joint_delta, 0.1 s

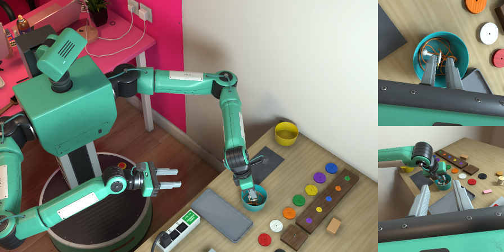R joints 90 23 -77 103 -108 32 21, 596 155 1053, 33 89 -31, 94 -35 1, 41. L joints 80 59 -80 92 -116 82 95, 683 446 809, 32 21 -92, 84 -51 17, 17. Torso joints 475. Camera 1368 -279 2396, -54 34 -77, 56 83 -2

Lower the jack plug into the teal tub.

L521511511529509533495503
